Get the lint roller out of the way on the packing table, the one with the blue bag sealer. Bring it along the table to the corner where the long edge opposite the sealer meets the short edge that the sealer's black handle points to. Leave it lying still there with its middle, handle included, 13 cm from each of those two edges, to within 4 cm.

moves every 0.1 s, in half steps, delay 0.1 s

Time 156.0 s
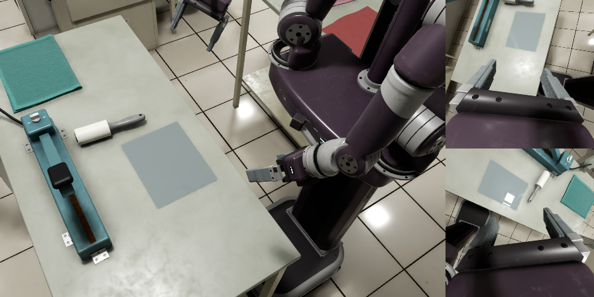C554 R491661454461590480411469535094e568567455 L536683373442573535574529561094e589575365

hold
R494504499500502500500
R486514499498504500496
R470530497498508500500
R452548495496514497500 L500498500
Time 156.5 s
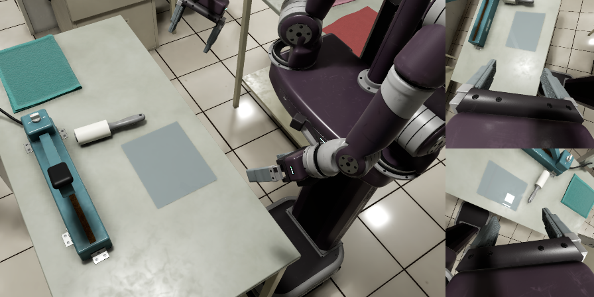C554 R487664454461590481412470538090e561567457 L536683373442573535574529561094e589575365

R440560493494518499500
R434568494494520499497
R432570494496520499500
R432570494496522499500
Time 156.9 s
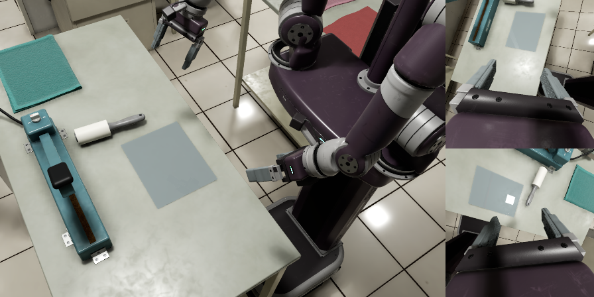C554 R473679452460590483418474551087e538572459 L536683373442573535574529561094e589575365

R434570492494522501500
R432570492494520501496
R432568494494520501500
R430566493494522501500
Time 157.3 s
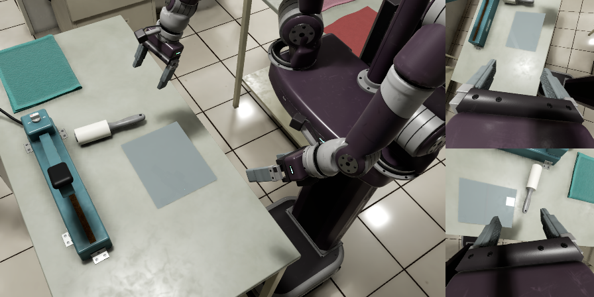C554 R458695450459590485427478564083e520586458 L536683373442573535574529561094e589575365

R430568493494522501500
R432568492494520501496
R432566492494520501500
R430566493494522501500
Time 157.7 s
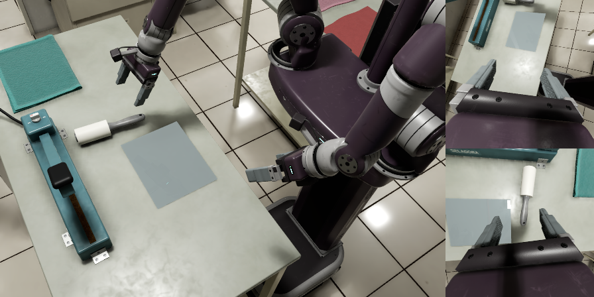C554 R443711448458590487438482576079e504601457 L536683373442573535574529561094e589575365

R432568494494522501500
R434572492493522503497
R440568493493520503500
R452562493494516501500
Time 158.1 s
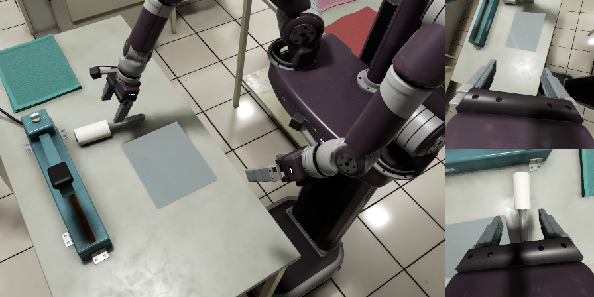C554 R430726447457590490449486585076e494614455 L536683373442574535574529561094e589575365

R466548496496514501500
R478530498497510504500
R488514498
R496502497500502502497
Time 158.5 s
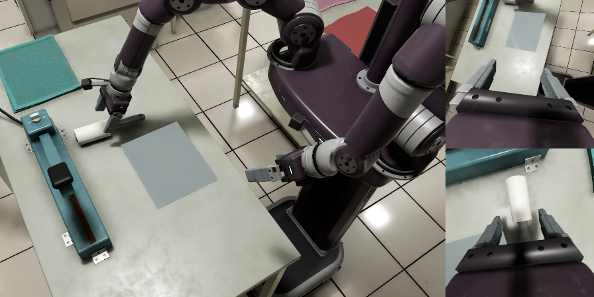C554 R423736446456589491457488589076e487627454 L536683373442574535574529561094e590575365

R500498498500500500497
hold
R500496500500500502500
hold
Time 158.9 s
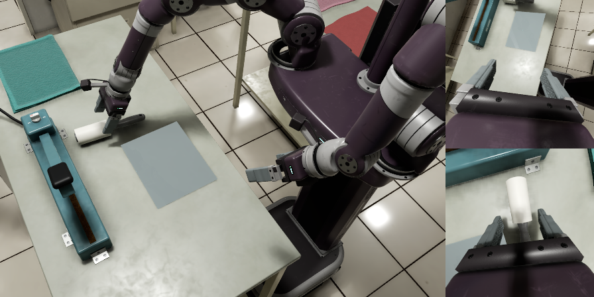C554 R423736446456589491457488589073e487627454 L536683373442574535574529561094e589575365

R502496500
hold
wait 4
R504496499
R504494499
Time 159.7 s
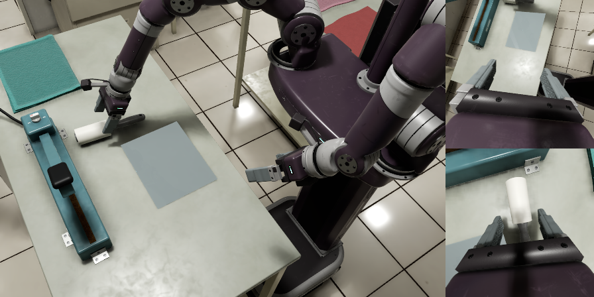C554 R423736446455589491457488589073e487627454 L536683373442574535574529561094e589575365

hold
hold
R502500500
R496508499
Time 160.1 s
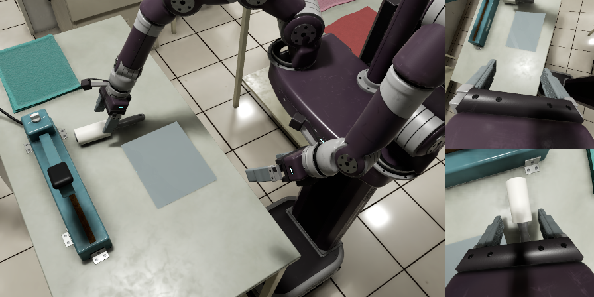C554 R423736446455589491457488589073e488627454 L536683373442574535574529561094e589575365

R488516498
R481530494
R477540494
R479540494
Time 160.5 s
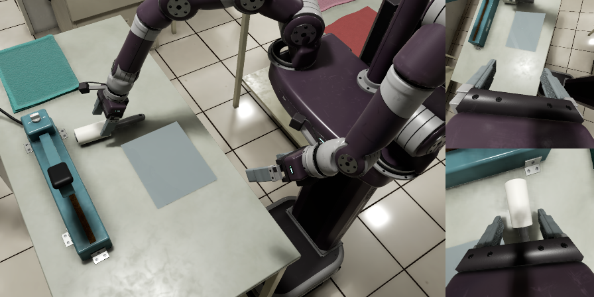C554 R419741445456589491457488589073e483634453 L536683373442574535574529561094e589575365

R482532497
R490520498
R494510499
hold
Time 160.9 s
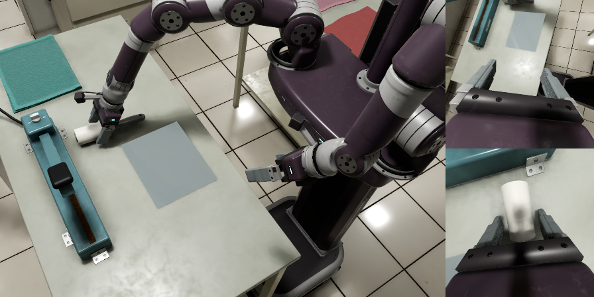C554 R416748444456589491457488589073e481639453 L536683373442574535574529561094e590575365

R502500498
hold
R502496500500500500460
R502496500500500500460
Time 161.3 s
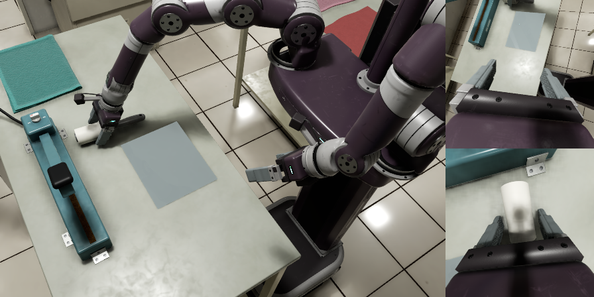C554 R415749444456589491457488589073e480640453 L536683373442574535574529561094e589575365

R504498501500500500460
R504498499500500500490
R502498498500500500490
R502498498500500500490
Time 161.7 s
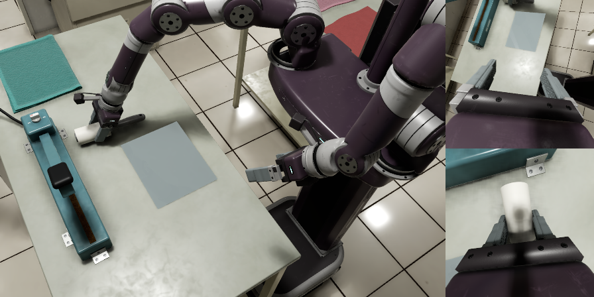C554 R415748444456589491457488589051e480639453 L536683373442574535574529561094e589575365

R504498501
hold
hold
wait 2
R502486498
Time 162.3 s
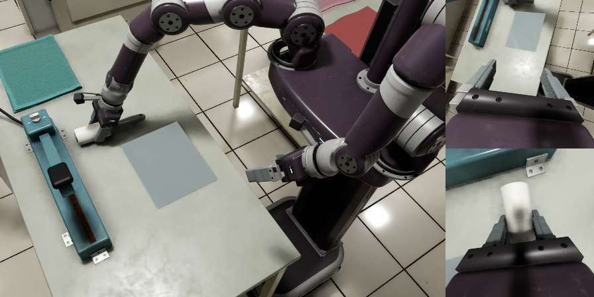C554 R415748444456589490457488589051e480639453 L536683373442574535574529561094e589575365

R504470499
R509448496
R514436492
R518446489
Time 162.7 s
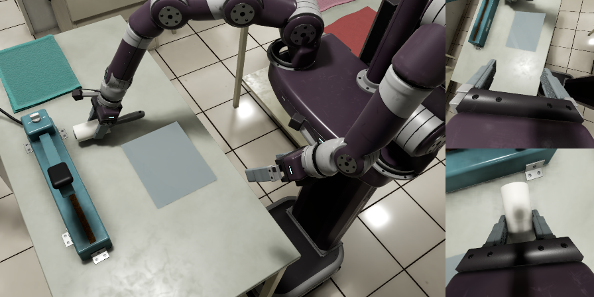C554 R415742444456589491457488589051e481634452 L536683373442574535574529561094e589575365

R518466489
R511484494
hold
hold
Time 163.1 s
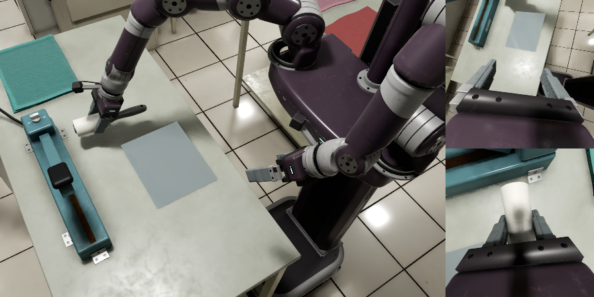C554 R418735442456589491457488589051e483626451 L536683373442574535574529561094e589575365

hold
R512494488500496500500
R523494474500492500500
R539492454502486500500
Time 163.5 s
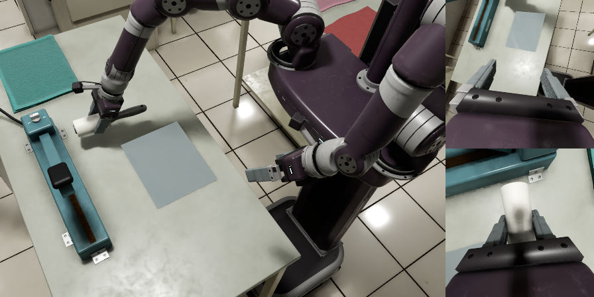C554 R419735440456589490455488589051e484625450 L536683373442574535574529561094e589575365

R554492437500480500500
R564490426500476500500
R569490421500474498500
R574492420500472498500
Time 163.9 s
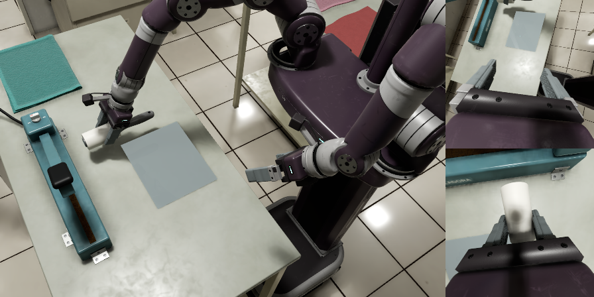C554 R429733429457589485444487582051e492624445 L536683373442574535574529561094e589575365

R576494420500470498500
R576496420500472498500
R578498421500472498500
R579498423498472500500
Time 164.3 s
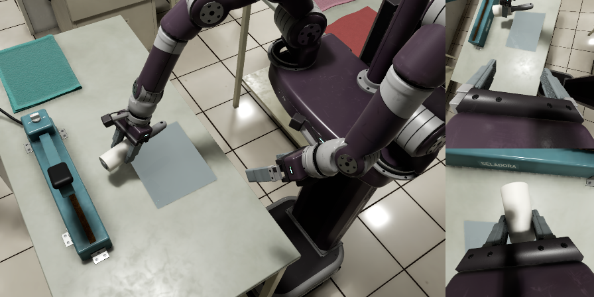C554 R445732411462590477428487568051e502622437 L536683373442574535574529561094e589575365

R581498425498472500500
R580498427500470498500
R582498428500470498500
R582498430498472500500
